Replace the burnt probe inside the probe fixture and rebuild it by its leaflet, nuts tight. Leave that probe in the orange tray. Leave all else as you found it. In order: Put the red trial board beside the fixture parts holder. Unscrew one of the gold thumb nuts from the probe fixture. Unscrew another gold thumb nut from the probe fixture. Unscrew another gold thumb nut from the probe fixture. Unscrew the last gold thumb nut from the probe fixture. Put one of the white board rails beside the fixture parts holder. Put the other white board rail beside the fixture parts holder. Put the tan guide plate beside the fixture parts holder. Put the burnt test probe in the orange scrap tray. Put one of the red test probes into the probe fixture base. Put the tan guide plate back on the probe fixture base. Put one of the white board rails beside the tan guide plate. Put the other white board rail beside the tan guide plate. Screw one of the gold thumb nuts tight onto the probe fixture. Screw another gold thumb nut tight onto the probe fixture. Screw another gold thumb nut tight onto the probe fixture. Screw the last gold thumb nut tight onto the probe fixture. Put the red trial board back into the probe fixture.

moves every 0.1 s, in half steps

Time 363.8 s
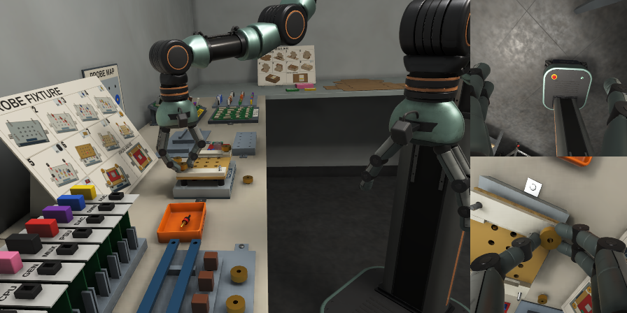C520 R466564424500600500403500474015t500483645i512515646m488516646e531491469 L561556355500600500440500580126t500575645i512426647m488426647e624512402

R502496500498616500500t500513494
R502496500500614500500t500511496i500493498m500491497
R502496500500616500500
R500496500500616500500
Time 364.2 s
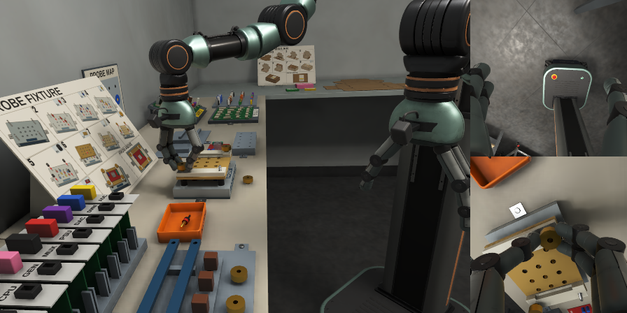C520 R466564424500600500416500554015t500483645i512515646m488516646e531491469 L561556355500600500440500580126t500575645i512426647m488426647e624512402

R500496500500618500500i500493497
R500496500500618500500
R500496500500616500500
R500496502500614500500t500510496i500494498m500492497
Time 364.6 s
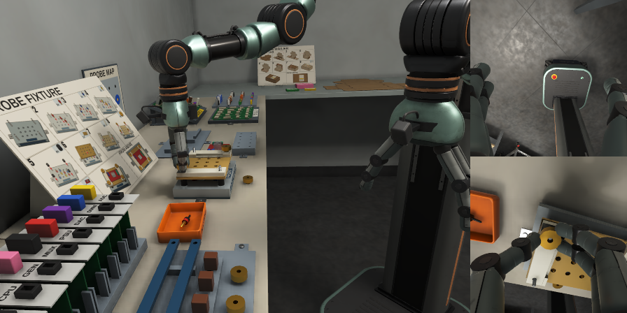C520 R466564424500600500486501599015t500483645i512515646m488516646e530491469 L561556355500600500440500580126t500575645i512426647m488426647e624512402

R500496502500614500500t500512495i500492497m500490496
R500496502502616500500t500514494i500491497m500489496
R500496502502616500500t500510496i500494498m500491497
R500496502500584502500m500492497
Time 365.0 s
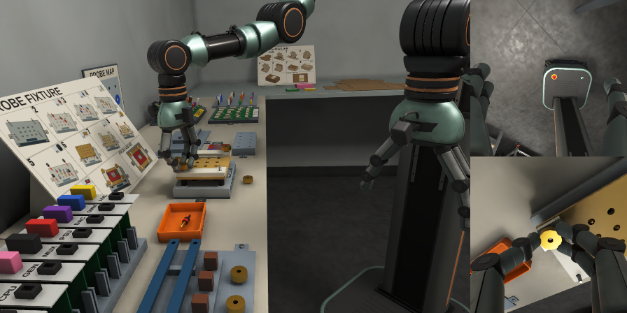C520 R465564424500600500563500578015t500483645i512516646m488516646e530490468 L561556355500600500440500580126t500575645i512426647m488426647e624512402

R502496502500538502500t500510496m500491497
Rt500512495i500491497m500489496
Rt500513494i500491496
Rt500510496i500493497m500491496
hold
Rt500511496i500492497m500490496
R504494503t500512495i500491497m500489496
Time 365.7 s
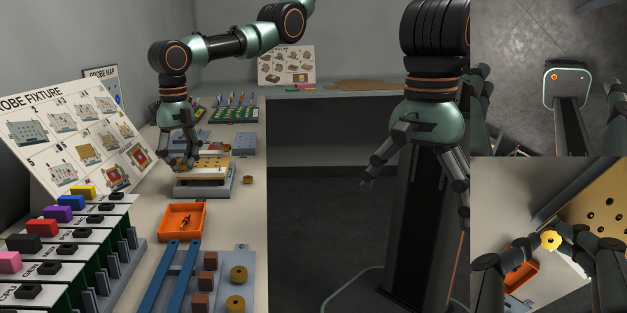C520 R465564424500600500569500572015t500484645i512516646m488516646e530490468 L561556355500600500440500580126t500575645i512426647m488426647e624512402

Rt500513495m500488496
Rm500489496
Rt500513494i500491496m500489496
Rt500512495i500491497
Rt500508497i500494498m500493498
Rt500502500i500499500m500498500
Rt500499500i500501500m500501500
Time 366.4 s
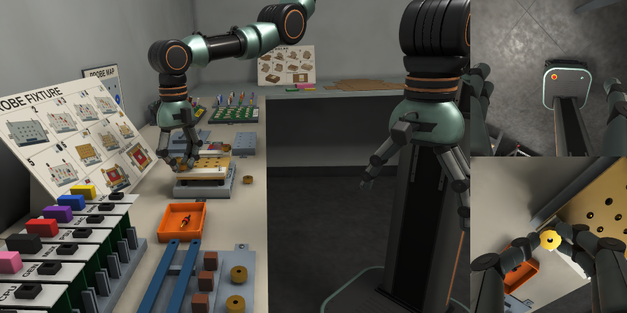C520 R465564424500600500569500573017t500482645i512516646m488517647e530491469 L561556355500600500440500580126t500575645i512426647m488426647e624512402

R502496502500498500500t500498500i500503500m500502500
R502496502500496500500t500497499i500504499m500504499
R502496502500488500500i500503500
R504498501500468500500
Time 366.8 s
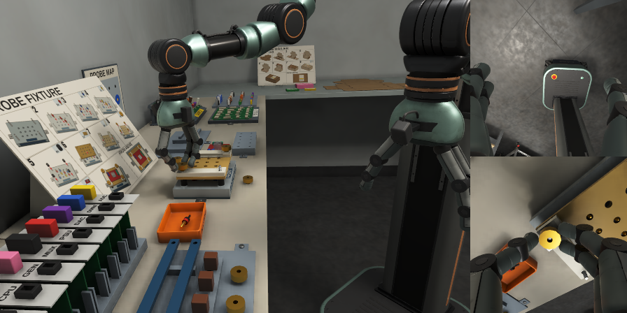C520 R465563424500600500564500577023t500479645i512519646m488520646e530491469 L561556355500600500440500580126t500575645i512426647m488426647e624512402

R504498501500432500500t500499500m500501500
R504498499500400500500i500501501
R504498499500388500500t500499501m500501501
R506498501500384500500i500501501
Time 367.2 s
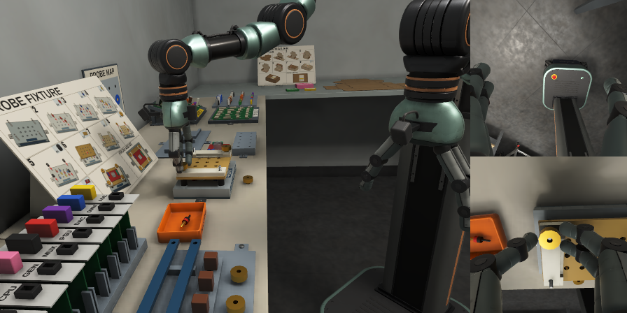C520 R465564424500600500508500600025t500479645i512520647m488521646e530491468 L561556355500600500440500580126t500575645i512426647m488426647e624512402

R506498501500386500500i500501500
R504496501500384500500
R502496502500384500500
R504498503500386500500
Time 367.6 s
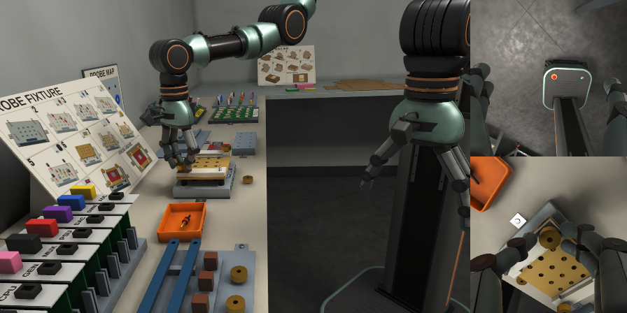C520 R466564424500600500423500564027t500478646i512521647m488522647e531491469 L561556355500600500440500580126t500575645i512426647m488426647e624512402

R504498503500384500500
R502496504500386500500
R502498504500386500500
R502498504500386500500
